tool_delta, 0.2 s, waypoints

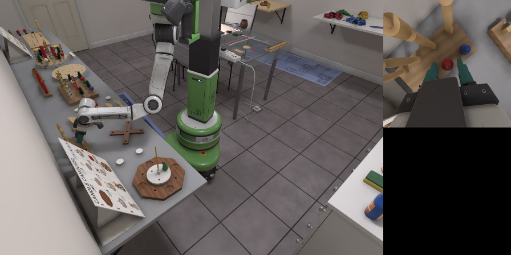R -621 894 931, -41 91 -7, -16 0 99, 48. Base. Camera 1718, 0 66 75, 100 -1 0

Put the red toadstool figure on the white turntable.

R499499513500500500461 B500500499
